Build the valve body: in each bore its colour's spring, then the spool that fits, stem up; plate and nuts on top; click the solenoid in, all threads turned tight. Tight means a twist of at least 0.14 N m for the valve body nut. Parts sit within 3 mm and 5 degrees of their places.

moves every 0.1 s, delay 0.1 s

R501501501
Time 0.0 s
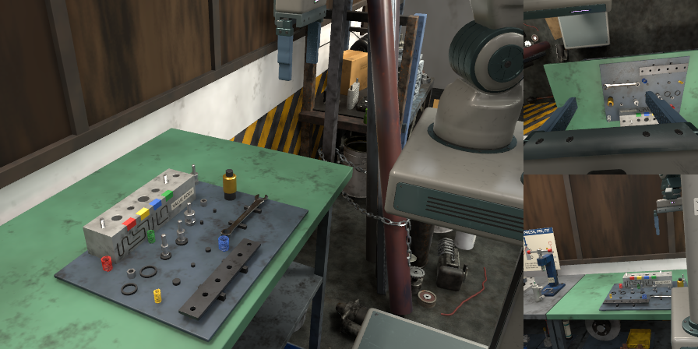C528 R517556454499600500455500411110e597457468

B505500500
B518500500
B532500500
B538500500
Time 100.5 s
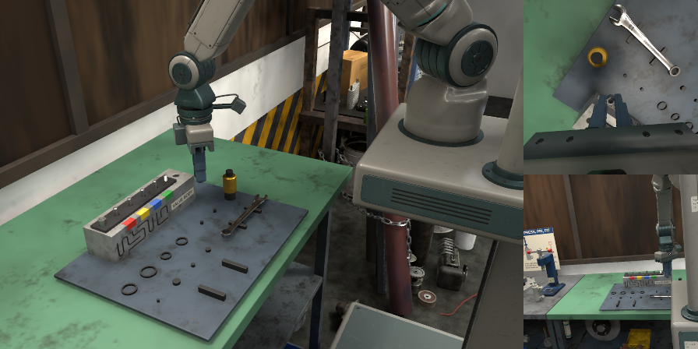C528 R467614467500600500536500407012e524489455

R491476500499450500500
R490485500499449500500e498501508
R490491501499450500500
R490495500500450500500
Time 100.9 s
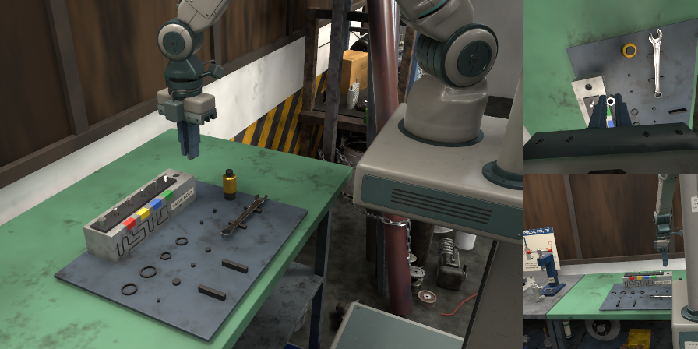C528 R463603467500600500588500453012e528483463

R490498500500450500500
R490501500499449500500
R490503500499449500500e488512508
R490505501499449501500e487513506
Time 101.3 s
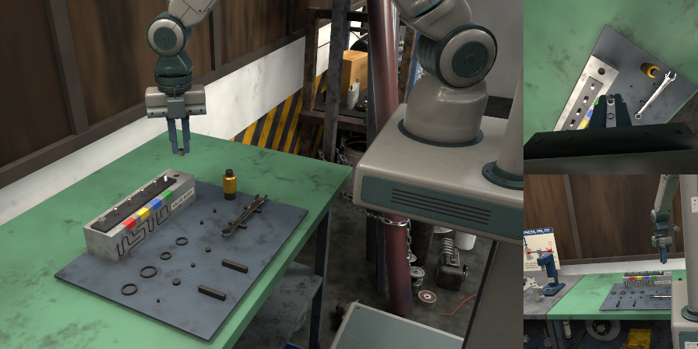C528 R459601466501600500597499525012e526484470

R490507500499450501500
R491509500499450500500
R491510500499449500500
R491512500499450500500
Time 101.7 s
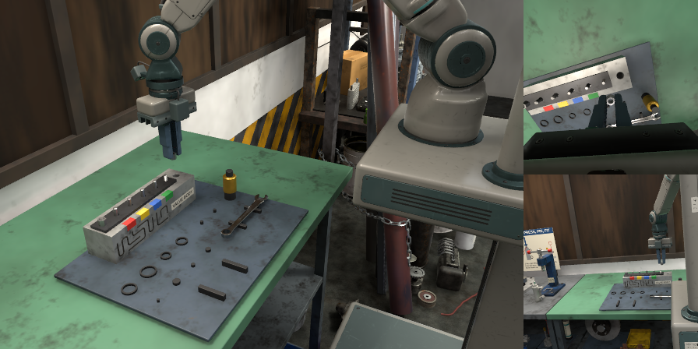C528 R454604466501600500546500589012e521489479

R491514500499452501500e482524519
R493514500499460501500e483525523
R495513501499472501500e485523518
R498509501500484500500e488518506
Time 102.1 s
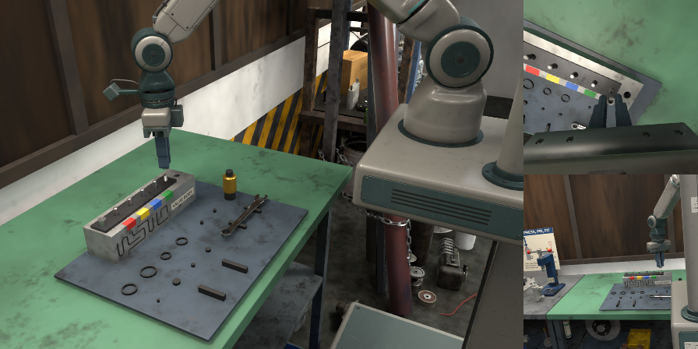C528 R450609466500600500484500599012e517496491

R499504500500493500500
hold
hold
R502501501
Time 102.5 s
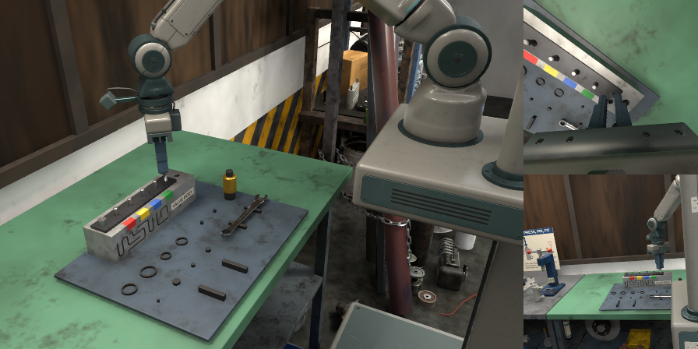C528 R449611465500600500474500597012e516498492

R502503501
R503504502e493509495
R503505502e493510498
R503505502e492510498
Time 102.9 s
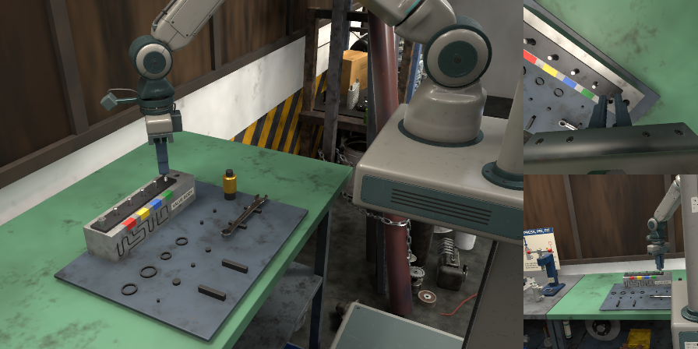C528 R450612466500600500475500597012e516499494

R501506501e491511497
R501507501e491512496
R501507501e491513496
R501505501e492511496
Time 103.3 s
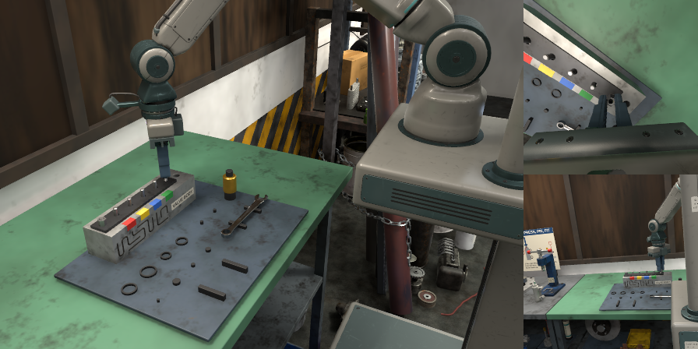C528 R450614466500600500475500597012e515500496

Re493509494
hold
hold
hold
